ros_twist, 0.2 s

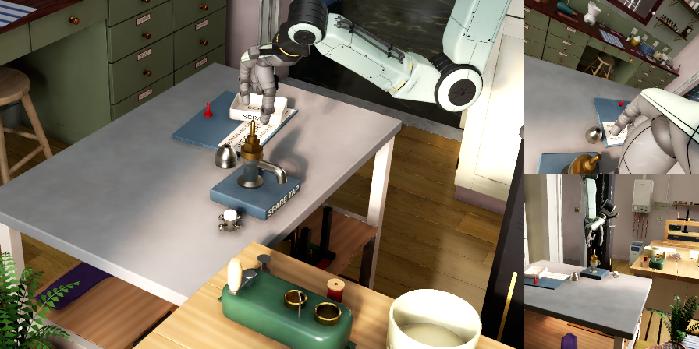R 428 296 210, 3 6 -100, 92 -38 0, 42, tips 19 14 149, 19 98 150, 8 52 90, -13 49 79. Base. Camera -598 1517 1029, 54 -66 -52, -76 -65 5

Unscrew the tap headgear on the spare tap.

twist: {linear: {x: -0.001, y: 0.000, z: -0.074}, angular: {x: 0.00, y: 0.00, z: 0.00}}
gripper: {position: 0.038}
thumb: {thumb_x: 0.000, thumb_y: 0.022, thumb_z: 0.000}
index: {index_x: 0.000, index_y: -0.018, index_z: 0.000}
middle: {middle_x: 0.000, middle_y: 0.000, middle_z: 0.000}
ring: {ring_x: 0.000, ring_y: 0.000, ring_z: 0.000}
cmd_vel: {linear: {x: 0.000, y: 0.000}, angular: {z: 0.00}}
